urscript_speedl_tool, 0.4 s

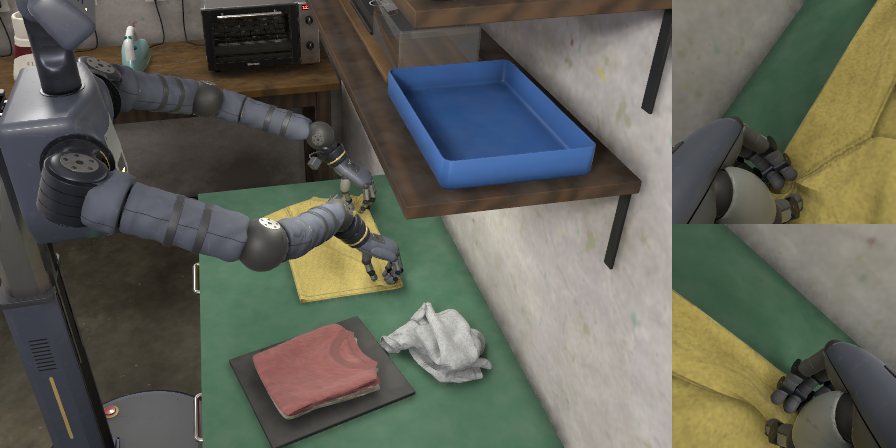R 84 1038 1311, 0 100 0, 98 0 22, 13, tips 15 33 124, 21 61 125, 4 60 125, -12 61 121, -28 64 109. L 36 1037 1606, 0 100 0, -95 0 31, 12, tips 15 -34 124, 21 -61 126, 4 -61 125, -13 -61 121, -28 -63 109. Base. Camera 1856, -1 56 83, 100 2 0

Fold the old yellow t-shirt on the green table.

speedl(in_tool([0.000, 0.000, 0.000, 0.00, 0.00, 0.00]), a=5) # right
rq_move(220) # right
set_thumb([0.000, 0.000, 0.000]) # right
set_index([0.000, 0.000, 0.000]) # right
set_middle([0.000, 0.000, 0.000]) # right
set_ring([0.000, 0.000, 0.000]) # right
set_little([0.000, 0.000, 0.000]) # right
speedl(in_tool([-0.016, 0.010, -0.001, 0.00, 0.00, 0.00]), a=5) # left
rq_move(224) # left
set_thumb([0.000, 0.000, 0.000]) # left
set_index([0.000, 0.000, 0.000]) # left
set_middle([0.000, 0.000, 0.000]) # left
set_ring([0.000, 0.000, 0.000]) # left
set_little([0.000, 0.000, 0.000]) # left
set_base([0.000, 0.000, 0.000])
